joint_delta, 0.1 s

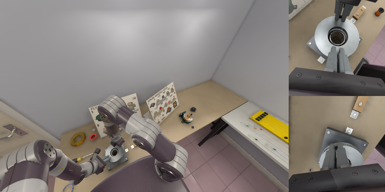R joints -34 51 6 114 -3 8 -82, 354 9 96, 1 0 -100, -87 -49 -1, 8. L joints 11 3 84 99 115 39 -9, 295 105 106, 29 -53 -80, -87 -49 1, 8. Torso joints 803. Base. Camera 16 -36 883, 65 -33 -69, -45 -89 0

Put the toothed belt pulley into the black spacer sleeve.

R500508501496535492469492 L499516513477505512492492 B500500500
